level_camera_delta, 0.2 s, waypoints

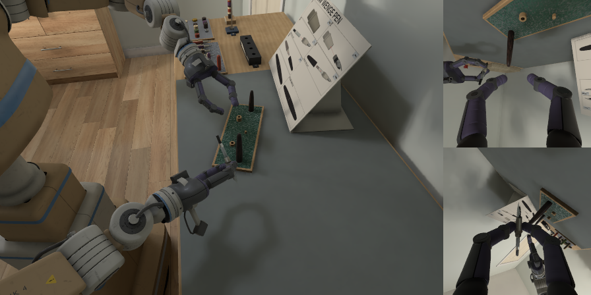R -5 447 367, 70 20 69, -62 64 45, 6, tips 0 -9 145, 0 14 146. L -7 413 540, 56 52 -64, 71 10 70, 35, tips 0 26 146, 0 -25 147. Base. Camera 560, -3 72 69, 100 5 0

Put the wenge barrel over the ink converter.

R500500500500500500494t500521489i500471484 L519505551512477516500t500501500i500500500 B500500500
